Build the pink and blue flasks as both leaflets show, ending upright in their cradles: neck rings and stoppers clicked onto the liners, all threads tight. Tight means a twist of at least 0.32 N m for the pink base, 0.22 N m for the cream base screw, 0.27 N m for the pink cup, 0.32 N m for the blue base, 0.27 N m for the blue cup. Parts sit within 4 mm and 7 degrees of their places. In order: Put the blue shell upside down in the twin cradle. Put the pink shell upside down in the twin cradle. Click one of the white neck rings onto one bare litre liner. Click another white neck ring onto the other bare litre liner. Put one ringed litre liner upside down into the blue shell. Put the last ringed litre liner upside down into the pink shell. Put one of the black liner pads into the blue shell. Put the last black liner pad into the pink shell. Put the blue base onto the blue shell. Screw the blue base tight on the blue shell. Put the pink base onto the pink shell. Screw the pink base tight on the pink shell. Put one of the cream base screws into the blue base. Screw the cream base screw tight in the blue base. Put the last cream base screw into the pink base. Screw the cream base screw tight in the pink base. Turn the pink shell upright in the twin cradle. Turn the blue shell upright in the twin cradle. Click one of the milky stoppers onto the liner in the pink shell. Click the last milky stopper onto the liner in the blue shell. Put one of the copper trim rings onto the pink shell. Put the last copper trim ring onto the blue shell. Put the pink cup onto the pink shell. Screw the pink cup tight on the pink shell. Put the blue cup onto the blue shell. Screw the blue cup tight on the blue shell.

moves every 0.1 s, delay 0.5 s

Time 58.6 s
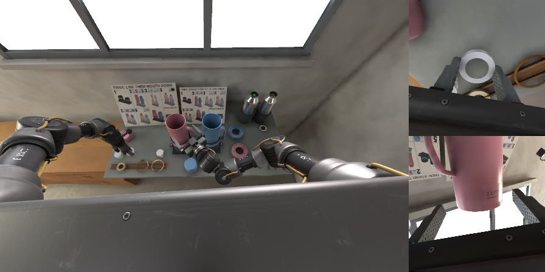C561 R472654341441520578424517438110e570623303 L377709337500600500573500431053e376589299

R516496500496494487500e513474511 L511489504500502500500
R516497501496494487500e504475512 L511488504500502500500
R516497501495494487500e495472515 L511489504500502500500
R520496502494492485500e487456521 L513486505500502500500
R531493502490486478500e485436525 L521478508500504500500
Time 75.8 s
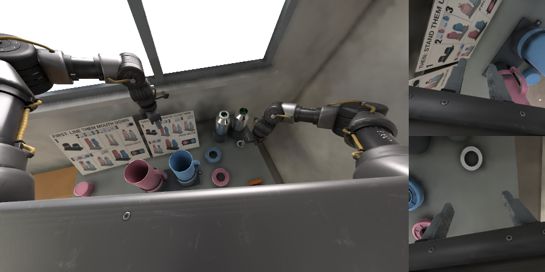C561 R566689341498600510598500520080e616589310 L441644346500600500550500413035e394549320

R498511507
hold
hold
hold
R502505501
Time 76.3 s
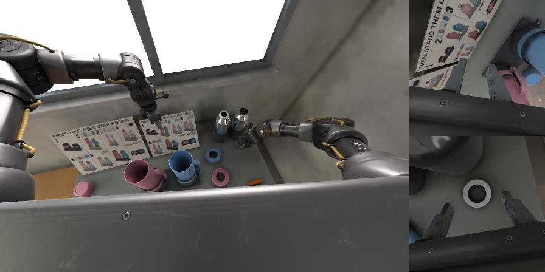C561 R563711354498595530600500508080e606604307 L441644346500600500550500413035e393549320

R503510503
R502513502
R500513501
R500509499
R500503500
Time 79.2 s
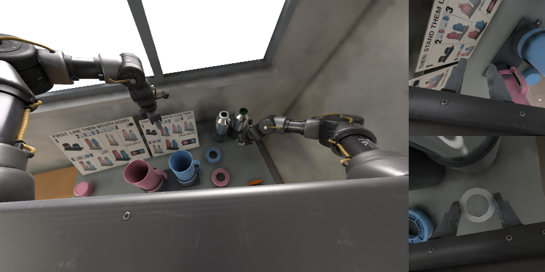C561 R558701352487596525598508519054e611599308 L441645346500600500550500413035e393549320

R486448510499491505500
R487450515500492504500e499472511
R491455521502493501500e495472513
R495462526504494499500e492475513
R500471532506496496500
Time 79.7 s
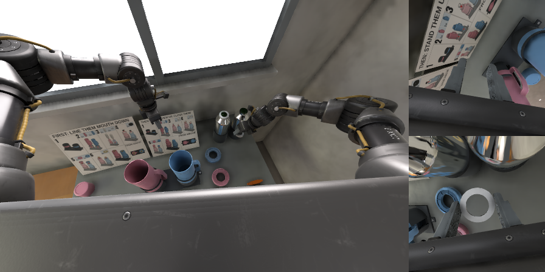C561 R549673353470594516591523536054e617584312 L441644346500600500550500413035e393549320

R506477538508498493500
R510485544509499490500
R513489546509500489500
R511494537508501490500
R509496526506501493500
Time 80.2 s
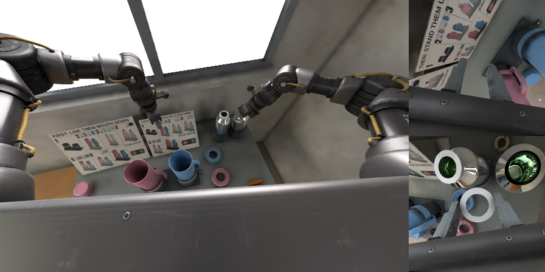C561 R545650363466593515585524548054e616570317 L441644346500600500550500413035e394549320

R505499513503501496500
hold
R501500500
hold
R501501499
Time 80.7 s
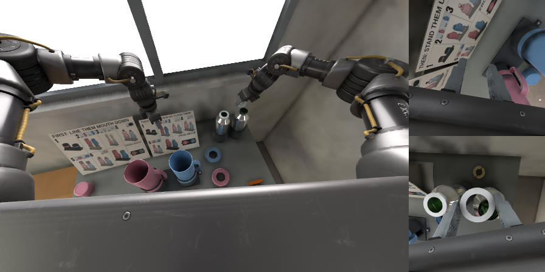C561 R550644383480594527586503550054e608563324 L441644346500600500550500413035e394549319

R505506492
R509511485
R511515482e516506490
R511516484e512506492
R507516490
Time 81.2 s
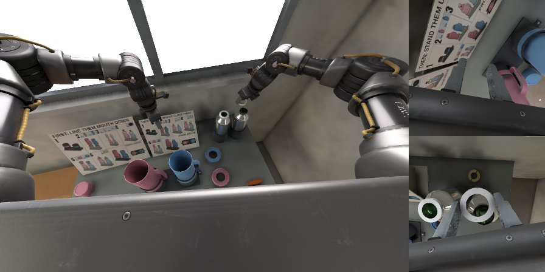C561 R550644386483594529587500550054e605563325 L441644346500600500550500413035e393549320

R503515496
R500514499
R500512500501500500510
R500508499501500500509
hold
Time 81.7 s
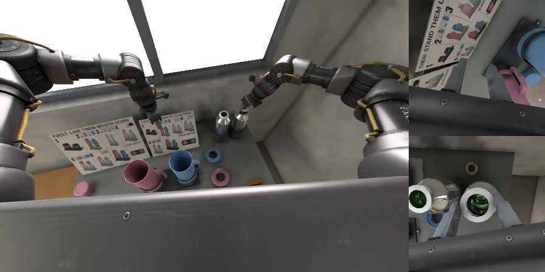C560 R555650379483594529587500550054e611566322 L441644346500600500550500413035e393549320

hold
hold
hold
hold
R500498500495500497500
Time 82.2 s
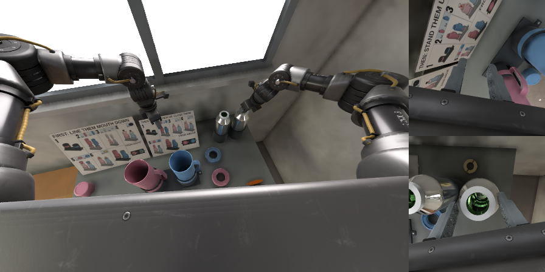C561 R555656378483594530587500550063e612570320 L441645346500600500550500413035e394549320

R501497499490500494500
R500495500486500492500
R500495499484500491500
R499494499485500491500
R500494498487500492500e461486516
R501496498492500495500e473489512
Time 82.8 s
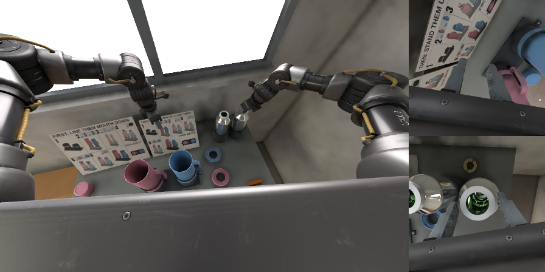C560 R556656378484595528587500550063e610569321 L441644346500600500550500413035e393549320

hold
hold
R500499500500500500472
hold
hold
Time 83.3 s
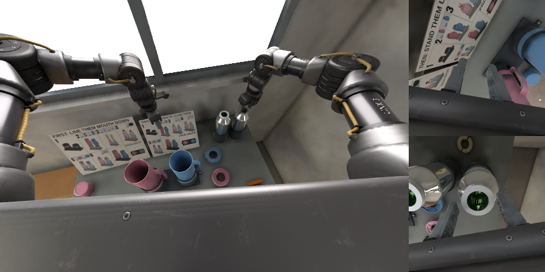C561 R556654377498600503587500550063e593564330 L441645346500600500550500413035e394549319

hold
R500501500
R501504500
R501508499
R500510499
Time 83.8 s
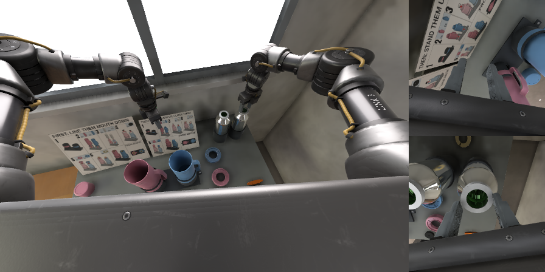C561 R556653377499600501587500550043e589562332 L441644346500600500550500413035e393549320

R499510500
R500513500
R500516500
R501516500
hold
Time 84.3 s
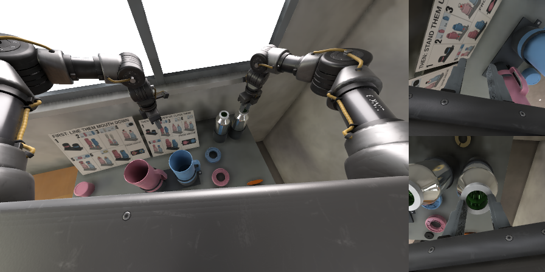C561 R556654377499600500587500550035e589563332 L441644346500600500550500413035e393549320

hold
R501514500
R501506500
R501495500499500500540e503491499
R501479499501498501540e511479499
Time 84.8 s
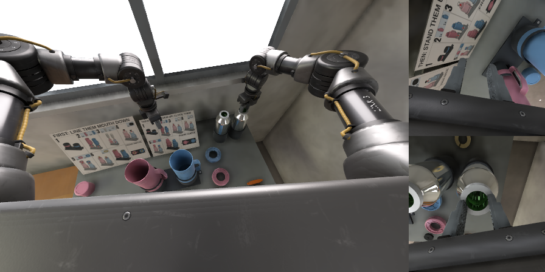C560 R556655379500600501587500550035e589564333 L441644346500600500550500413035e394549321

R502466498503493501540e517468496
R506471492508484502540e531473492
R509484487512474504540e545488484
R513496485517464505538
R515502486520458505500
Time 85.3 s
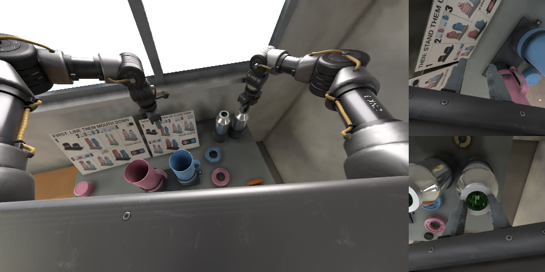C561 R556655377500600500587500550035e589563332 L441644346500600500550500413035e394549320

R514508486523455503500
R510512487526456500500
R507516490529458497500
R506519492531460494500e536523463
R506522493532462492500e529525465
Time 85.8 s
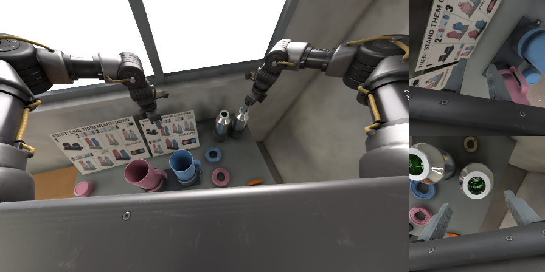C560 R559644374492598516564493576094e607553326 L442644346500600500550500413035e394549320

R507523493534464490500e523528467
R508524493536465488500
R508523493538467486500
R507522493539471484500
R507523492541474482500
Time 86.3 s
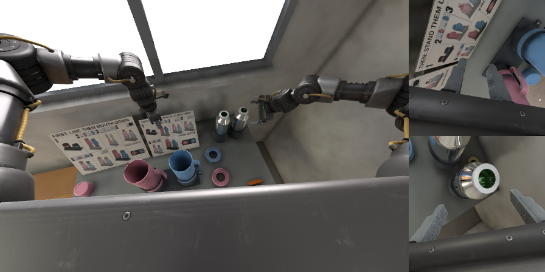C560 R564650368471584545495452587104e631562307 L441644346500600500550500413035e393549320

R506522493542477481500
R505523494544480480500e479549495
R503524496544483479500e470554497
R501524497544486478500e462560494
R499522498541489480500e457563486
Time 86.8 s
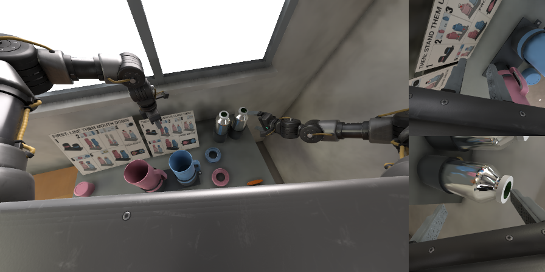C560 R567662364453558567442423525104e638577293 L441644346500600500550500413035e393549320

R497518498536492483500e455561479
R498514498527495487500e460551477
R498510497518498491500e468538481
R500505499509500496500e480521488
Re491509494
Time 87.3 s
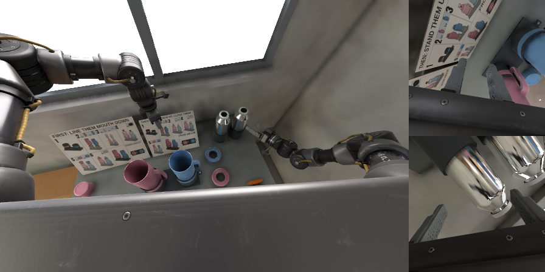C561 R570673362442521578422459453104e626602290 L441644346500600500550500413035e393549319

R500501500501500500500
hold
hold
R493500509
R486500518
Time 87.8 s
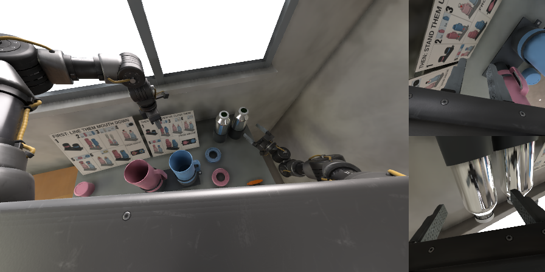C561 R569679361437500578422499437104e610624281 L441644346500600500550500413035e393549320

R479500526
R477500529
R476500529
R478500528
R481500524
